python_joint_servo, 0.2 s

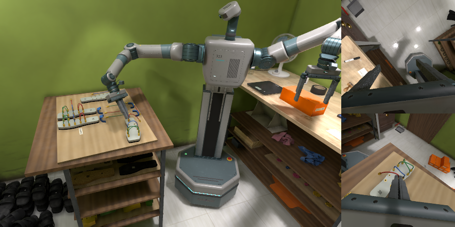R joints 107 108 -123 99 122 -60 -83, 392 -585 110, 36 53 -77, 86 -50 7, 2. L joints -21 128 28 117 122 -76 39, 472 380 370, 0 0 -100, 0 -100 0, 128. Torso joints 735. Base. Camera 1527 -204 833, -86 -9 -51, -12 99 4
right.servo_j([1.872, 1.878, -2.144, 1.736, 2.133, -1.043, -1.457])
right.gripper.move(0.002)
left.servo_j([-0.373, 2.226, 0.485, 2.046, 2.129, -1.326, 0.688])
left.gripper.move(0.128)
torso.move(0.735)
base.move(0.000, 0.000, 0.000)

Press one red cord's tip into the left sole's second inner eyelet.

right.servo_j([1.872, 1.822, -2.230, 1.661, 2.216, -1.035, -1.510])
right.gripper.move(0.000)
left.servo_j([-0.372, 2.225, 0.484, 2.048, 2.129, -1.327, 0.689])
